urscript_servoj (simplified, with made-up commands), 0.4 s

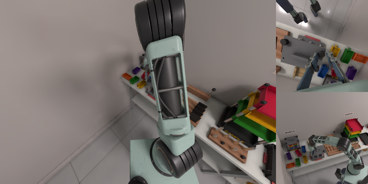R joints -25 32 -31 97 19 56 0, 538 9 136, 1 -1 -100, 23 97 0, 33. Torso joints 339. Base. Camera -4 130 647, 63 -3 -78, -6 -100 0
servoj([-0.4316, 0.5519, -0.5481, 1.6988, 0.3279, 0.9736, -0.0044])
rq_move(195)
set_torso([0.339])
set_base([0.000, 0.000, 0.0000])

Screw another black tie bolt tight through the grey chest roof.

servoj([-0.2795, 0.5161, -0.3398, 1.6983, 0.1933, 0.9512, -0.8614])
set_base([0.000, 0.000, -0.0002])
